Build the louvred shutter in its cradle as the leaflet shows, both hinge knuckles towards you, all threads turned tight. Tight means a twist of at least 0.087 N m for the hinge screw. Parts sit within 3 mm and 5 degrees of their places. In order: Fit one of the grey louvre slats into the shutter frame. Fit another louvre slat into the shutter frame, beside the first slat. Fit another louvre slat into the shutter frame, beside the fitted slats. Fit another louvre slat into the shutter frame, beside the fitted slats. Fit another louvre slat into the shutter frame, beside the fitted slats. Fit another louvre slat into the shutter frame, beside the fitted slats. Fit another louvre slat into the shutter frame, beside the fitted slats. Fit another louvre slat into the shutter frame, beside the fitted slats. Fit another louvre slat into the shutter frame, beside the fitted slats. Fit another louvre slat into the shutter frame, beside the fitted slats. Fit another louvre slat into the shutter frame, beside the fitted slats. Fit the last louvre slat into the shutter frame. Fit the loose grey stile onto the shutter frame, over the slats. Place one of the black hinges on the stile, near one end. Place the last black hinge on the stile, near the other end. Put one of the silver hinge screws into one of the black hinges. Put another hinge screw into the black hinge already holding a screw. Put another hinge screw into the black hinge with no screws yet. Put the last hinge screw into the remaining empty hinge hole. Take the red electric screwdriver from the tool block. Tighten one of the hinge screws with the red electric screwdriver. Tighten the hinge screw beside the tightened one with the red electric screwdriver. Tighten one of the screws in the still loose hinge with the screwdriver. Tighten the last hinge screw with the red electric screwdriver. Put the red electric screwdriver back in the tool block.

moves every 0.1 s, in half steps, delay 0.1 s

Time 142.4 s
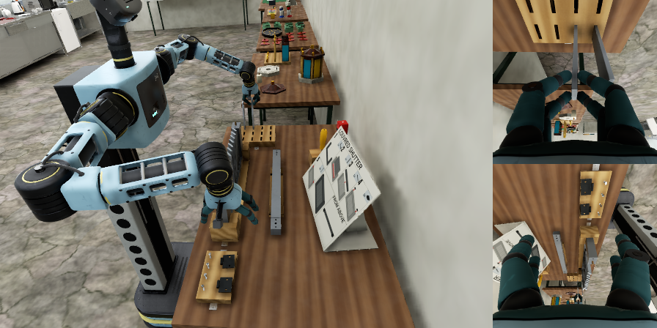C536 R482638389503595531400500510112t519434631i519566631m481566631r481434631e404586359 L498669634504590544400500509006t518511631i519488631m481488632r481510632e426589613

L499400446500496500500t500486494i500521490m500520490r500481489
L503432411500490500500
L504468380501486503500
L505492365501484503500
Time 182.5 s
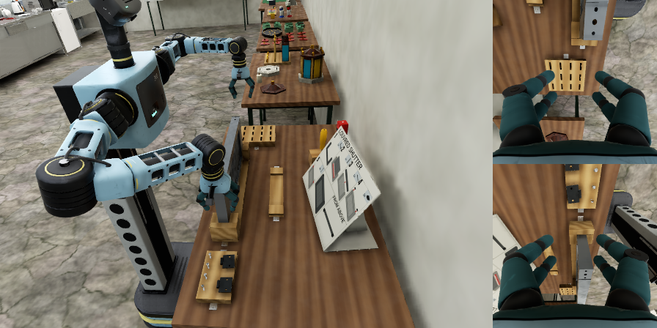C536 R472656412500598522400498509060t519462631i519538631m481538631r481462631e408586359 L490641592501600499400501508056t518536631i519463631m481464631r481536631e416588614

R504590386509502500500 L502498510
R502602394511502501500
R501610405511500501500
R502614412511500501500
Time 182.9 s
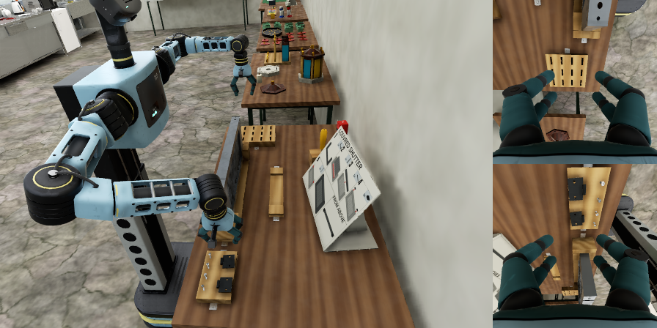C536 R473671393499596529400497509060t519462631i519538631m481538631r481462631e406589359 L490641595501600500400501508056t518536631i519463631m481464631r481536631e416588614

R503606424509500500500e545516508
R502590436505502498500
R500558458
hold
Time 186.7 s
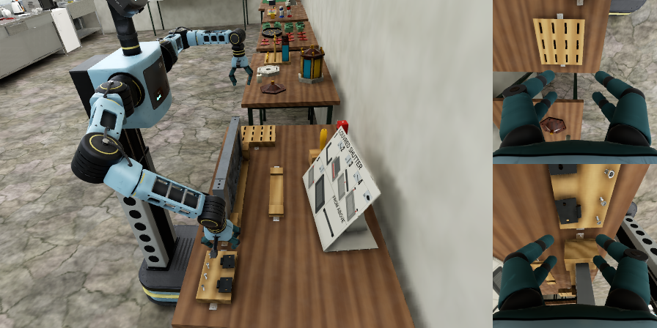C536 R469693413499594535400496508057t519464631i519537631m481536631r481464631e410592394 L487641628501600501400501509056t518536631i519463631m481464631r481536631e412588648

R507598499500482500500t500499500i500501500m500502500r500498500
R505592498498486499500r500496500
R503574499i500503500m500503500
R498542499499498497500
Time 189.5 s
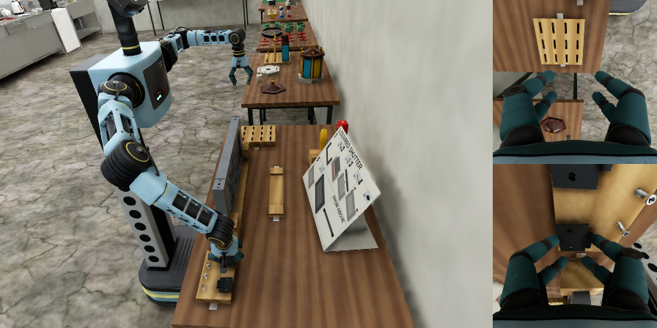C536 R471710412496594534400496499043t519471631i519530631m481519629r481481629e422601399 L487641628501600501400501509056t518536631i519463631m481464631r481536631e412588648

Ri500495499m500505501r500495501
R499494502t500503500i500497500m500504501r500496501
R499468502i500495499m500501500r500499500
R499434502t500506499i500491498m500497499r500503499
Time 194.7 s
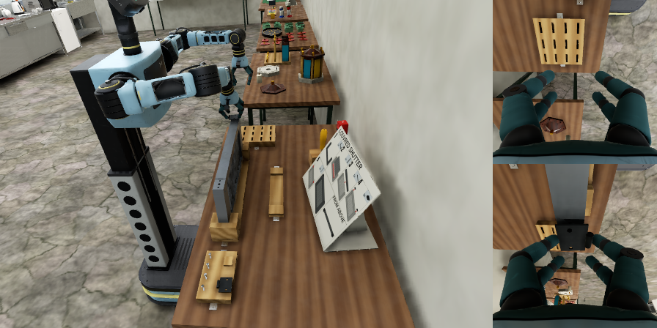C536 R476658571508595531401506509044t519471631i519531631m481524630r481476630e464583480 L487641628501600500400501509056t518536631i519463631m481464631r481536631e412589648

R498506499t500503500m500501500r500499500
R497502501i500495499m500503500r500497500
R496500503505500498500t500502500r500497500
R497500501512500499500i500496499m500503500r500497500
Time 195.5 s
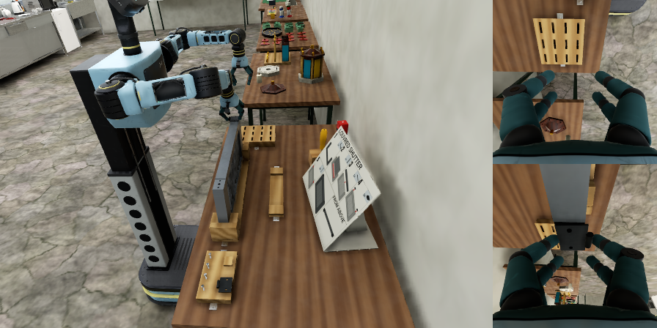C536 R476659571509593535401506509044t519470631i519531631m481526630r481474631e464584479 L487641628501600500400501509056t518536631i519463631m481464631r481536631e412589648

Rt500506499i500490498m500497499r500503499
Rt500505499i500492499m500499500r500500499
Rt500504499i500494499m500503500r500497500
R496498498t500503499i500495499m500504501r500496501
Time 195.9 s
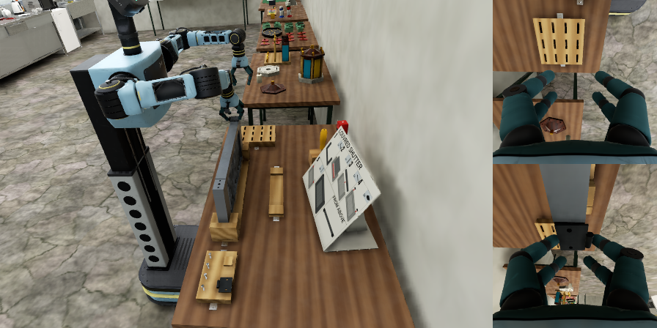C536 R476660571509593535401506509043t519471631i519530631m481521630r481479629e464584479 L487641628501600500400501509056t518536631i519463631m481464631r481536631e412589648

Rm500504501r500496501
Rt500504499i500494499m500501500r500499500
Rt500506500i500491499m500498500r500502500
Rt500507499i500490498m500496499r500505499
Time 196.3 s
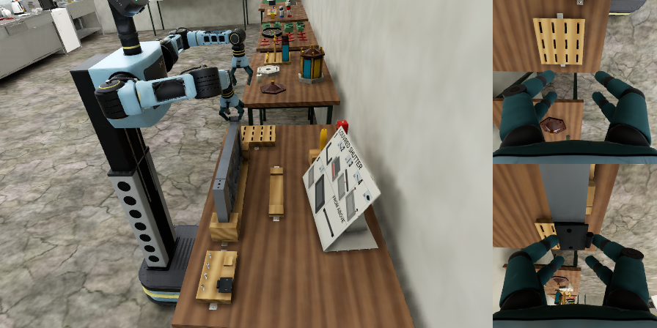C536 R476659571509593535401506509044t519470631i519531631m481525630r481475630e464584479 L487641628501600500400501509056t518536631i519463631m481464631r481536631e412589648

Ri500489498m500496499
Rt500506499i500491499m500498500r500502500
R496500498t500503499i500495499m500501500r500499500
R495500496t500499500i500499500
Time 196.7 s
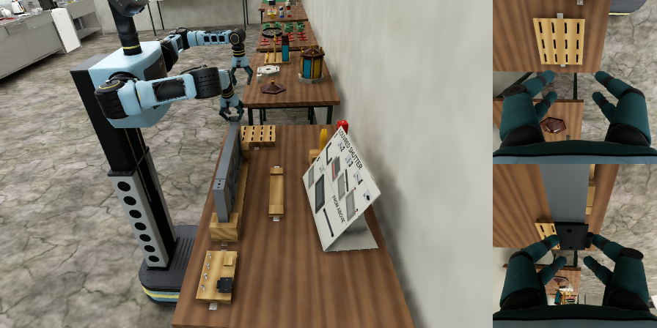C536 R476659571509593535401506509043t519471631i519530631m481521630r481479629e464584479 L487641628501600500400501509056t518536631i519463631m481464631r481536631e412589648

Rt500498500i500502500m500504500r500496500
Rt500496500i500504500m500506500r500494500
R497496496t500490500i500511500m500514501r500486501
R499494497i500509500m500514501r500486501
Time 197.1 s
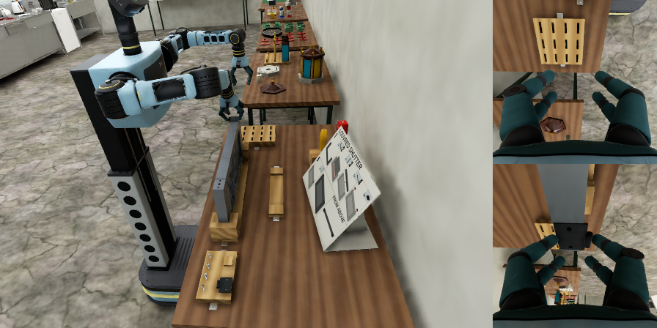C536 R476660571509593535401506509048t519468631i519532631m481525630r481475630e464584479 L487641628501600500400501509056t518536631i519463631m481464631r481536631e412589648

R497480492t500495500i500505500m500511501r500489501
R498460481
R496450454m500503500r500497500
R495458418r500498500
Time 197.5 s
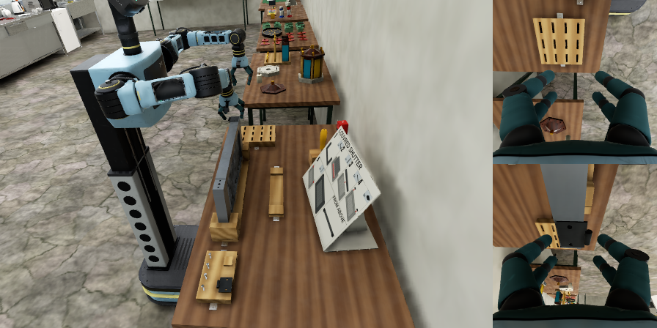C536 R476657570509593535401506509063t519460631i519540631m481538631r481462631e465583477 L487641628501600500400501509056t518536631i519463631m481464631r481536631e412589648

R494476384499500502500
R494490366
R494496360500500504500
R492500361
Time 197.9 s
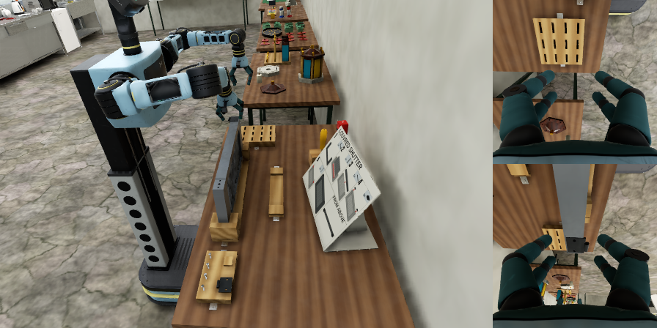C536 R475651551509593536401506509063t519460631i519540631m481539631r481461631e466577455 L487641628501600500400501509056t518536631i519463631m481464631r481536631e412589648

R492500361498498504500e471486375
R492500361498498504500e460488376
R493500359497500505500e449494376
R493500359e438502379
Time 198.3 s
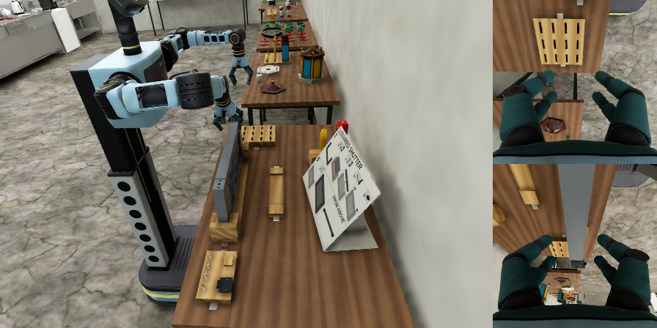C536 R475651530508593536401505509063t519460631i519540631m481539631r481461631e462575439 L487641628501600500400501509056t518536631i519463631m481464631r481536631e412589648

R493500359e426500382
R493502359498500504500
R493500359
R492500361498500504500
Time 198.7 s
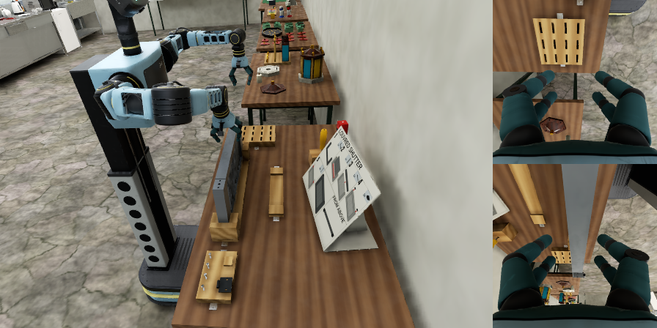C536 R474651507506593536400503509063t519460631i519540631m481539631r481461631e449575417 L487641628501600500400501509056t518536631i519463631m481464631r481536631e412589648

R493500359498500504500
R493502359497500505500
R493502359
R493502359
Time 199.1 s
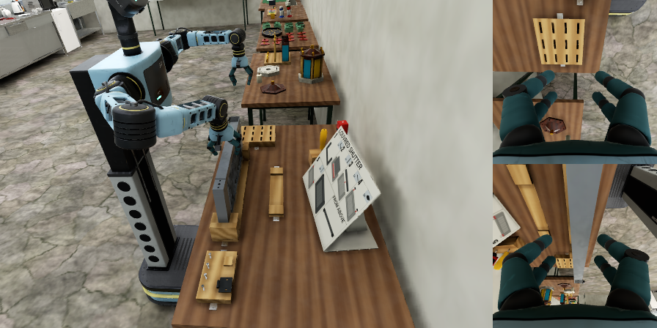C536 R473651483505593536400501510063t519460631i519540631m481539631r481461631e430579401 L487641628501600500400501509056t518536631i519463631m481464631r481536631e412589648

R493500359496500503500
R493500359
R493500359497500505500
R493502359
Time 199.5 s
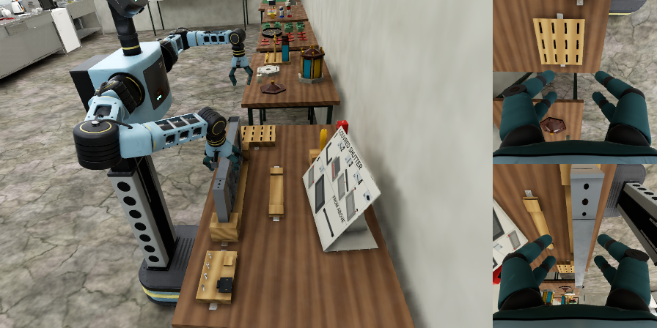C536 R472651459503594535400500510063t519460631i519540631m481539631r481461631e411584394 L487641628501600500400501509056t518536631i519463631m481464631r481536631e412589648

R493504359
R492506361498500504500
R493516361
R492530365498500504500
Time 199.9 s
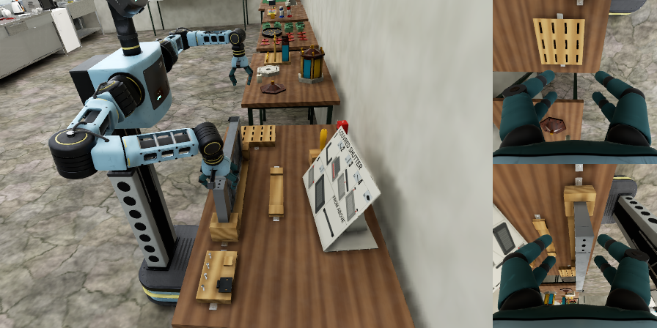C536 R471651436502594535400498510063t519460631i519540631m481539631r481461631e398588393 L487641628501600500400501509056t518536631i519463631m481464631r481536631e412589648

R493550372496500503500
R490570382
R490590395
R492606412
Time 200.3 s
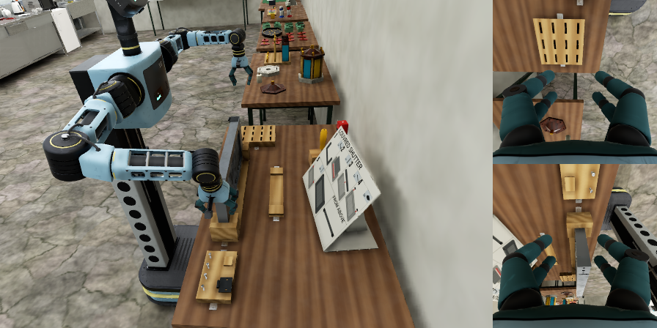C536 R470658414500594535401496509063t519460631i519540631m481539631r481461631e396589393 L487641628501600500400501509056t518536631i519463631m481464631r481536631e412589648

R492616425
R492624434
R491626440
R493628446
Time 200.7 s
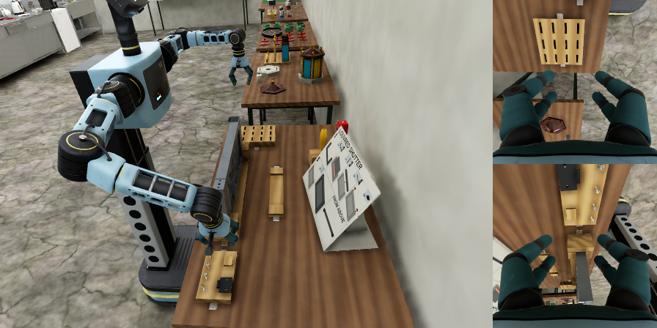C536 R469677401499594535401496509063t519460631i519540631m481539631r481461631e403590393 L487641628501600501400501509056t518536631i519463631m481464631r481536631e412589648

R492620456
R496606471
R495576487
R495542496
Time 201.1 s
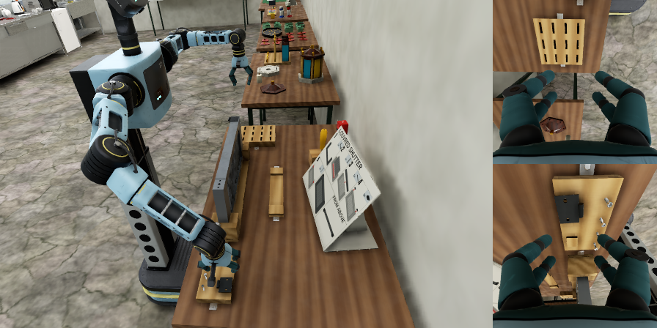C536 R469697393499594535401496509063t519460631i519540631m481539631r481461631e415596396 L487641628501600501400501509056t518536631i519463631m481464631r481536631e412589648

R496516498
hold
hold
hold
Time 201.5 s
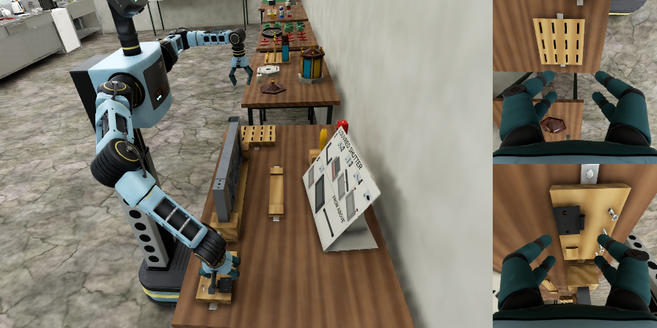C536 R468703392500594534401496510063t519460631i519540631m481539631r481461631e418598397 L487641628501600501400501509056t518536631i519463631m481464631r481536631e412589648

hold
hold
R501498503
hold
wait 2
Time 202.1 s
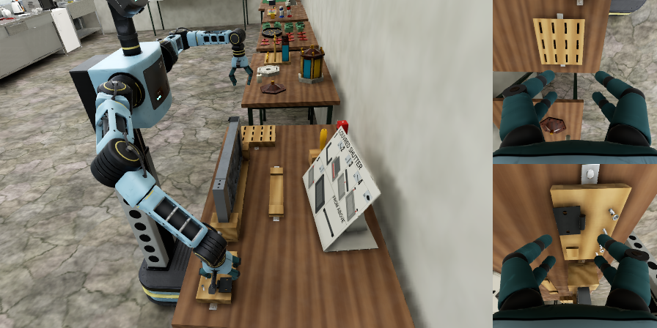C536 R469703392500594534401496510063t519460631i519540631m481539631r481461631e418598397 L487641628501600501400501509056t518536631i519463631m481464631r481536631e412589648

R502520496500494500500m500499500r500501500
R505538494500490500500t500504500i500494500m500494500r500506500
R505550494500490500500i500496500m500497500r500503500
R502546496500494500500t500504500i500495500m500494500r500506500
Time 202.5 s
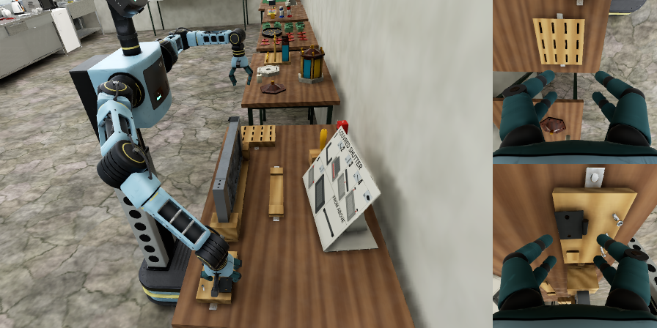C536 R469707392499594534400496506059t519462631i519538631m481537631r481463631e421601398 L487641628501600501400501509056t518536631i519463631m481464631r481536631e412589648

R499530497t500501500i500499500m500501500r500500501
R498514499m500501500r500499500
Ri500501500
hold
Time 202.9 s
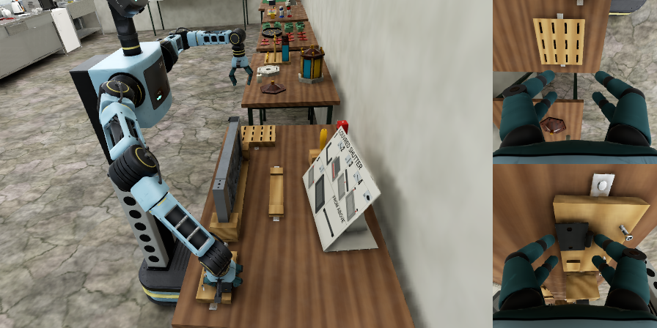C536 R470712391498594534400496504055t519464631i519535631m481536631r481464631e425606401 L487641628501600501400501509056t518536631i519463631m481464631r481536631e412589648

hold
Rt500505500i500495500m500495500r500505500
hold
Rt500505500i500495500m500495500r500505500
Rt500505500i500495500m500495500r500505500
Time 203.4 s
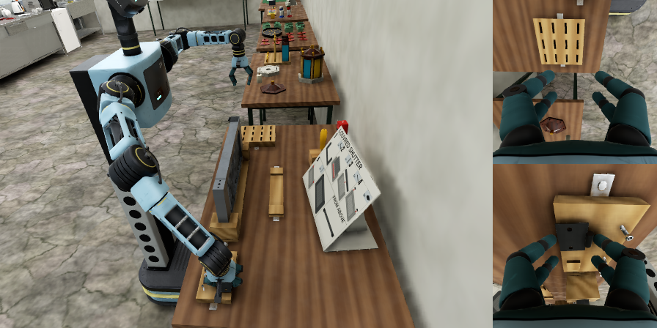C536 R470712391498594534400496504049t519468631i519533631m481533631r481467631e425606401 L487641628501600501400501509056t518536631i519463631m481464631r481536631e412589648

Rt500502500m500497500
Rt500505499i500491498m500493499r500507499
Rt500508498i500486497m500489498r500511498
Rt500509498m500489497r500511497
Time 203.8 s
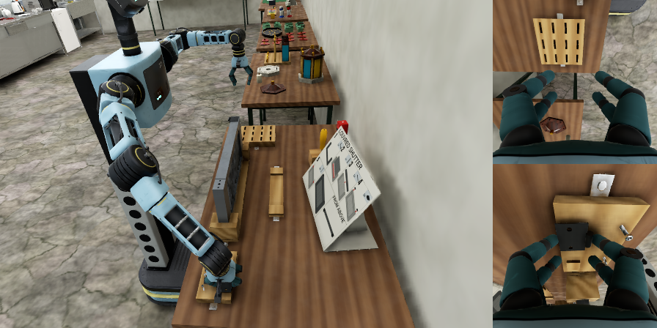C536 R470712391498594534400496504045t519470631i519531631m481529631r481472631e425606401 L487641628501600501400501509056t518536631i519463631m481464631r481536631e412589648

Rt500510498i500485497m500491498r500509498
Rt500508499i500487498m500497500r500503500
Rt500506499i500490498m500502501r500498501
Rt500505500i500492499m500505502r500495502
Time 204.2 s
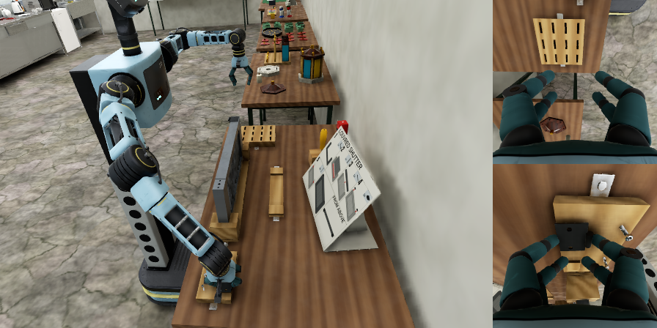C536 R470712391498594534400496504043t519471631i519530631m481518629r481482629e425606401 L487641628501600501400501509056t518536631i519463631m481464631r481536631e412589648

Rt500504499i500494499m500506501r500494501
R498496499t500503500i500495499m500506501r500494501
R498494499
R497490501i500496500m500503501r500497501
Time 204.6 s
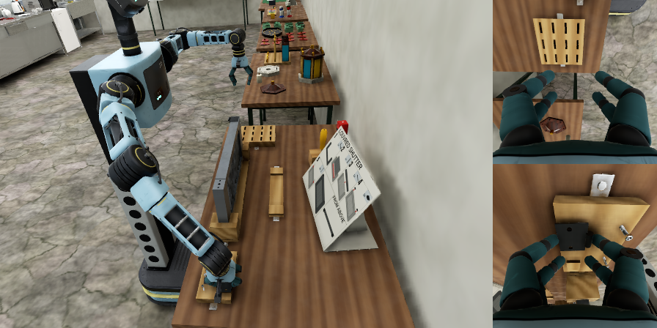C536 R470712391498594534400496504044t519470631i519531631m481525630r481475630e424606401 L487641628501600501400501509056t518536631i519463631m481464631r481536631e412589648

R497488501t500504499i500494499m500501500r500499500
R499488502t500505499i500493499m500499500r500501500
hold
hold
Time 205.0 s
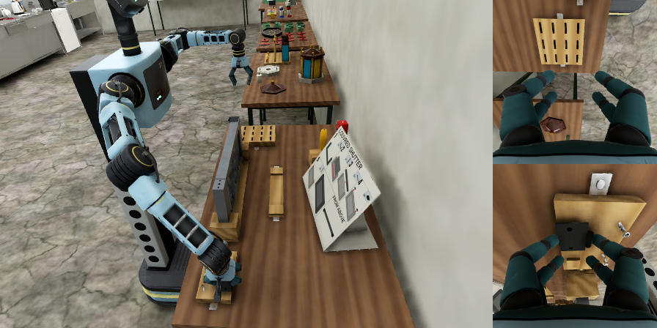C536 R470710391498594534400496504044t519471631i519531631m481525631r481475631e424605401 L487641628501600501400501509056t518536631i519463631m481464631r481536631e412589648

hold
R498468504
R498436508t500504500i500493499
R499402524i500494499r500499500
R502386541500502500500m500501500
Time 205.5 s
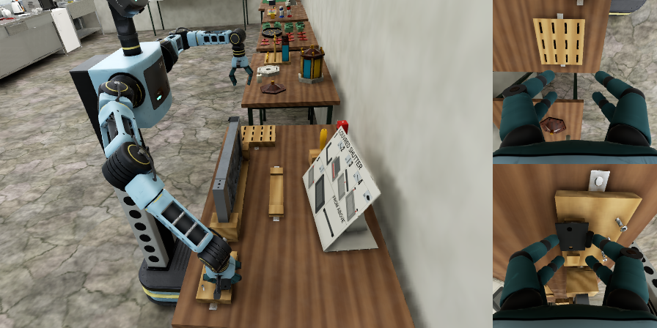C536 R470706392498594534400496504044t519471631i519531631m481525631r481475631e421601399 L487641628501600501400501509056t518536631i519463631m481464631r481536631e412589648

R503376553t500503499
R505374558502504501500i500495499m500502500r500498500
R504374560t500502499
R504376560502504501500t500503499i500494499r500499500
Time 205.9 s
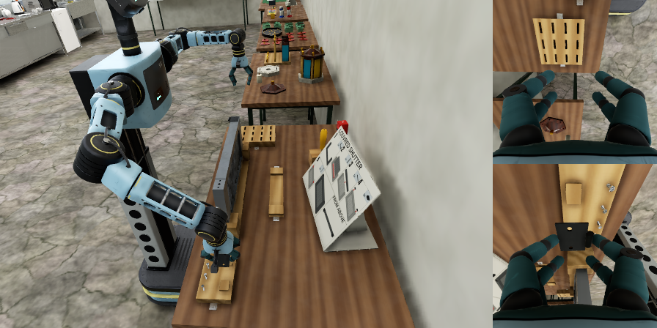C536 R470686399499594534400497506044t519470631i519531631m481525631r481474631e409591394 L487641628501600501400501509056t518536631i519463631m481464631r481536631e412589648

R504374560t500505499i500491498m500497499r500503499
R504376562502502501500t500508499i500489498m500494499r500506499
R499382571502502501500i500488498m500493499r500507499
R497394585
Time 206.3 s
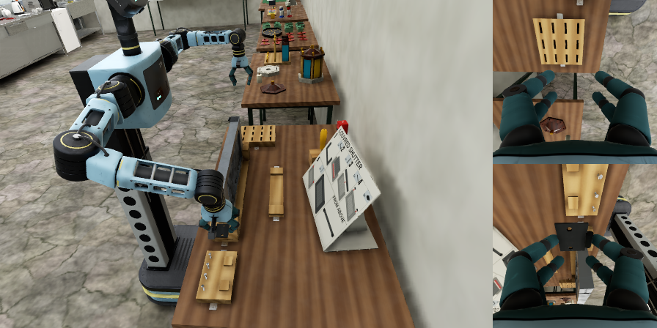C536 R472665409500594533400497508044t519470631i519530631m481524630r481476630e399589393 L487641628501600501400501509056t518536631i519463631m481464631r481536631e412589648

R491414602502502501500t500506499i500490499m500499500r500501500
R486436617t500505499i500492499m500503500r500497500
R479462627t500504500i500494499m500505501r500495501
R476482633t500503500i500495499m500505501r500495501
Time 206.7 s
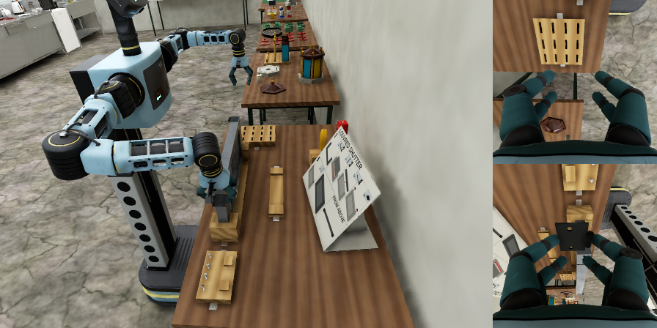C536 R471649425500594533400497509044t519471631i519531631m481521630r481479630e396588393 L487641628501600501400501509056t518536631i519463631m481464631r481536631e413589648

R475498630m500504501r500496501
R475510621t500503499i500496499m500503500r500497500
R480528588m500502500
R486542553i500495499m500501500
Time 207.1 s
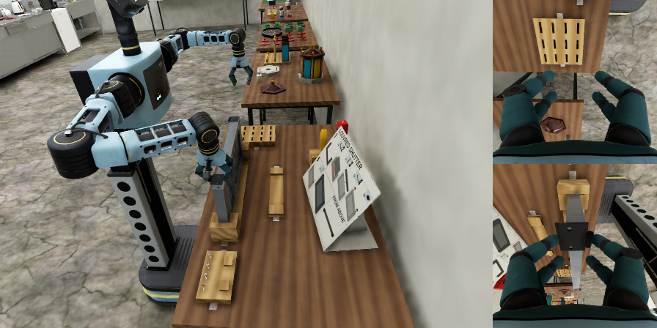C536 R467648447500594533400497509044t519470631i519531631m481526631r481474631e400587393 L487641628501600501400501509056t518536631i519463631m481464631r481536631e413589648

R491538522t500505499i500491498m500497499r500503499
Rt500507499i500488498m500494499r500506499
R497506501i500487498m500493499r500507499
Ri500488498
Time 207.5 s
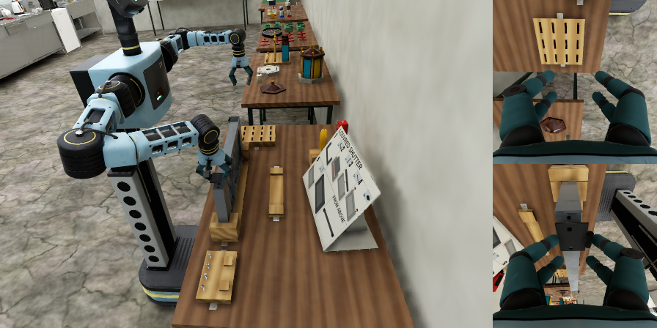C536 R466653454500594534400496509044t519471631i519530631m481524630r481475630e403588393 L487641628501600501400501509056t518536631i519463631m481464631r481536631e412589648

Rt500506499i500490499m500499500r500501500
R497502501498500499500t500505499i500494499m500504501r500497501
R497512501490500493500t500504499i500495499m500505501r500495501
R496524503483500485500t500503500i500495499m500505501r500495501
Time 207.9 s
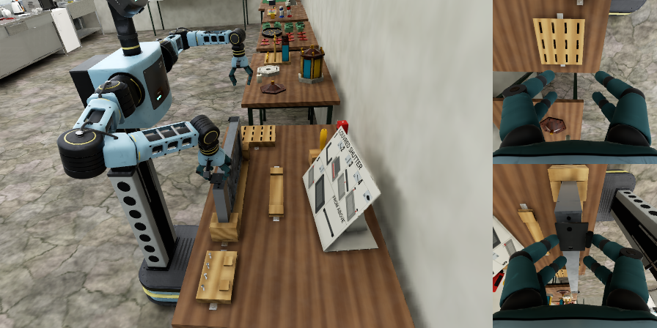C536 R466654454500594534400497509044t519471631i519531631m481522630r481478630e403588393 L487641628501600500400501509056t518536631i519463631m481464631r481536631e412589648

R496528503483498485500t500502500i500495500m500504501r500496501
R497524501i500495499m500502500r500498500
R498516499t500504499i500493499m500500499r500500499
R498512499
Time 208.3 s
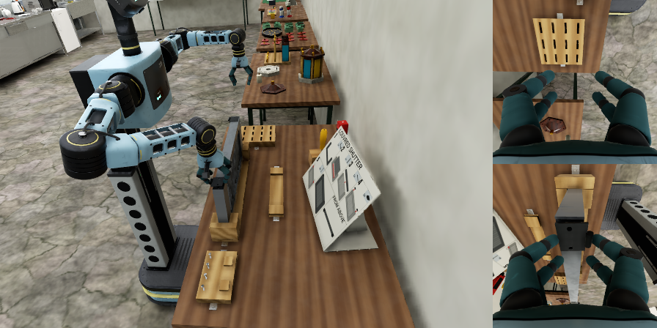C536 R466658454506596526400504508044t519470631i519531631m481526631r481474631e404588393 L487641628501600500400501509056t518536631i519463631m481464631r481536631e412589648

R499506502t500505499i500492499m500498500r500502500
R498502504t500506499i500491498m500497500r500503500
R498500504507500499500i500490498m500496500r500504500
R498500504512500499500
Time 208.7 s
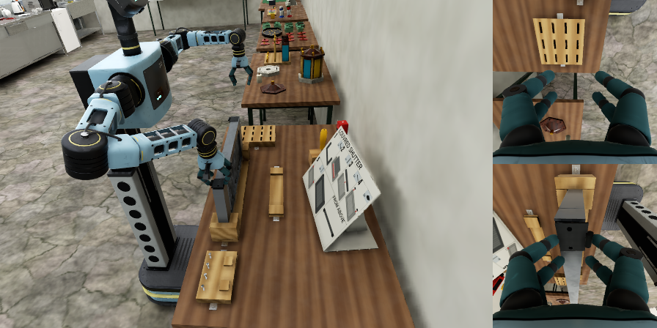C536 R466660455507596526400505508044t519471631i519530631m481523630r481477630e405589393 L487641628501600501400501509056t518536631i519463631m481464631r481536631e412589648

Ri500492499m500499500r500501500
Rt500504499i500493499m500502500r500498500
R497500501i500495499m500504500r500496500
Rt500503500
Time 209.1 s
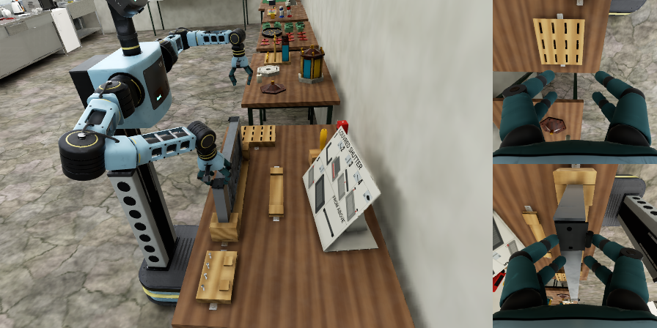C536 R466660455507595530400504509044t519470631i519530631m481523630r481477630e403589393 L487641628501600501400501509056t518536631i519463631m481464631r481536631e412589648

hold
Rm500500501r500500501
Rt500501500i500498500m500499500r500501500
R498500499t500499500i500501500m500500499r500500499
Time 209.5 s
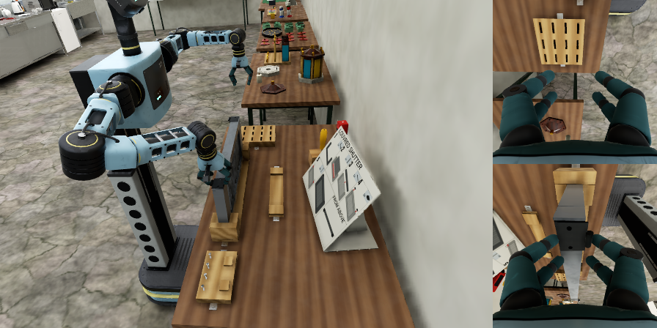C536 R466660455507595530400504509044t519470631i519530631m481525631r481475630e403589393 L487641628501600501400501509056t518536631i519463631m481464631r481536631e412589648

Rt500497500i500504500m500503500r500497500
Rt500495499i500506500m500505500r500495500
R498496499t500495500m500509501r500491501
R498492499t500498500i500502500
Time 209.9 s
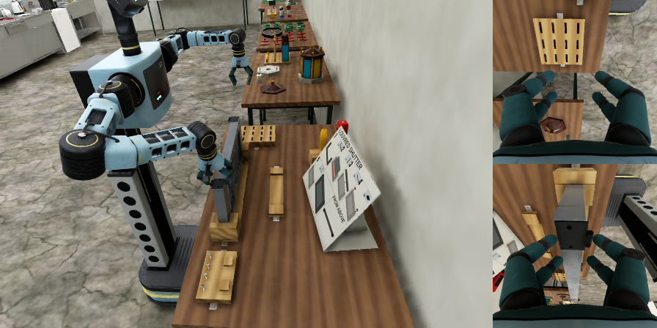C536 R466660455507595530400504509052t519466631i519535631m481528630r481472630e403589393 L487641628501600500400501509056t518536631i519463631m481464631r481536631e412589648

R496480498m500506501r500494501
R496468498
R498454499m500502500
R498450499
